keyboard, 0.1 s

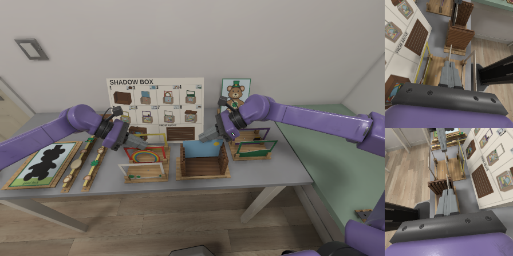R 40 403 350, -79 61 -4, -5 0 100, 1. L -185 432 340, 75 66 4, 5 0 -100, 1. Base. Camera 561, 0 71 70, 100 0 0

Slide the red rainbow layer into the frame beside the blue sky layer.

R> f2 x1 L> r18 x1
